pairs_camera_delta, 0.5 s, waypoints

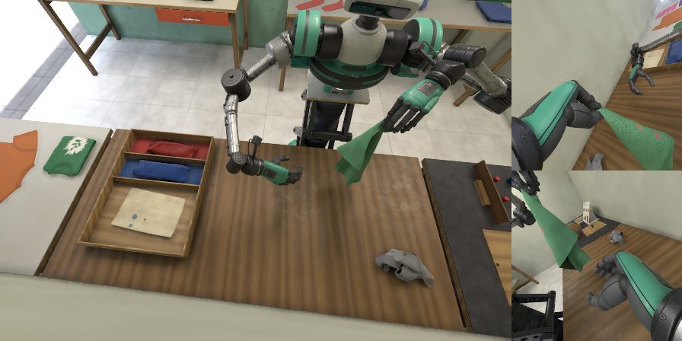R 136 -24 833, 63 -29 72, 69 64 -34, 44, tips 15 18 124, 21 76 125, 4 77 125, -12 77 121, -28 79 109. L 376 -133 649, -27 64 72, 73 -35 59, 0, tips 15 -40 125, 21 -49 125, 5 -47 125, -12 -47 122, -27 -49 110. Base. Camera 962, 1 -48 -88

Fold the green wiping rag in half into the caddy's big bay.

R: position x=+19 y=+5 z=-13 rotation rx=+0.3 ry=-0.7 rz=-2.1 grip=+1 thumb thumb_x=+0 thumb_y=+0 thumb_z=+0 index index_x=+0 index_y=+1 index_z=+0 middle middle_x=+0 middle_y=-1 middle_z=+0 ring ring_x=+0 ring_y=+0 ring_z=+0 little little_x=+0 little_y=+0 little_z=+0 | L: position x=+0 y=-1 z=+0 rotation rx=+0.7 ry=+8.8 rz=+12.5 thumb thumb_x=+4 thumb_y=-33 thumb_z=-17 index index_x=-2 index_y=+18 index_z=-9 middle middle_x=-1 middle_y=+9 middle_z=-5 ring ring_x=+0 ring_y=+0 ring_z=+0 little little_x=+0 little_y=+0 little_z=+0
